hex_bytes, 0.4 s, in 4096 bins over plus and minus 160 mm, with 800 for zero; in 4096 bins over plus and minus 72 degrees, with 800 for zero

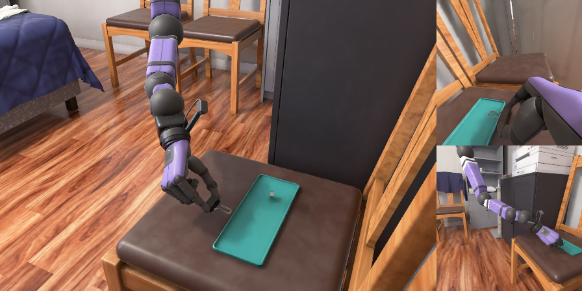R -20 468 545, 66 68 -32, -44 0 -90, 11, tips 15 23 122, 15 65 122, 7 33 71, -8 29 65, -17 31 56. Base. Camera 1002, 0 53 85, 100 0 0

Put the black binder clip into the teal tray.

92465DA98800800800FFF800800800800800800800800800800800800800800800800800800
